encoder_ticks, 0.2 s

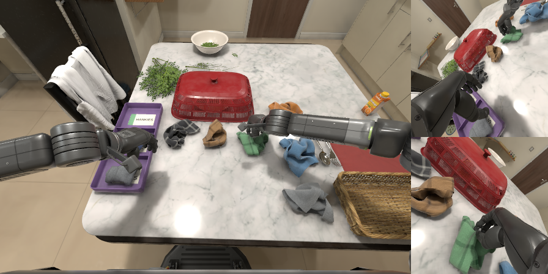R joints 75 43 -103 95 36 -48 71, 531 -191 46, 0 0 -100, 99 11 0, 0, tips 15 49 120, 23 59 126, 4 52 123, -13 51 122, -28 53 109. L joints 65 67 -79 140 45 -65 53, 351 178 174, 0 0 -100, -91 42 0, 50, tips 15 -14 125, 21 -79 125, 4 -79 125, -13 -80 121, -27 -82 109. Torso joints 320. Base. Head 0 52. Camera 78 0 643, 60 0 -80, 0 -100 0
2899,2542,874,3126,2462,1502,2859,0,15,49,120,23,59,126,4,52,123,-13,51,122,-28,53,109,2791,2808,1152,3637,2558,1304,2655,50,15,-14,125,21,-79,125,4,-79,125,-13,-80,121,-27,-82,109,320,0,0,2048,2049,2639

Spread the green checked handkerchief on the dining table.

2918,2554,881,3150,2483,1482,2847,0,19,68,110,20,40,118,4,48,121,-13,51,122,-28,54,109,2791,2808,1152,3637,2558,1304,2655,50,14,-14,125,21,-80,126,4,-79,125,-13,-80,121,-27,-82,109,320,0,0,2048,2047,2638
